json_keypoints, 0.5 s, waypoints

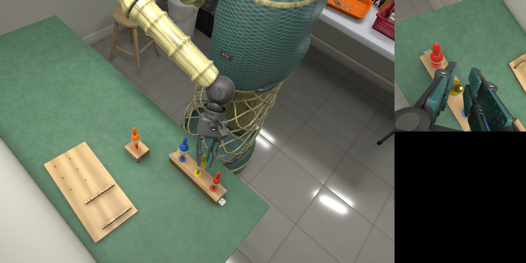R 614 250 967, 44 29 -85, 65 -76 8, 23. Base. Camera 1005 439 1735, -48 -30 -82, -67 73 13
{"arm": {"points": [561.3, 215.6, 1069.3, 600.4, 266.5, 965.7, 628.0, 234.3, 969.0]}, "base": [0.0, 0.0, 0.000]}

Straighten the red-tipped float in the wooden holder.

{"arm": {"points": [574.6, 200.4, 1070.3, 608.7, 257.4, 968.1, 635.7, 225.8, 968.0]}, "base": [0.1, 0.0, 0.000]}
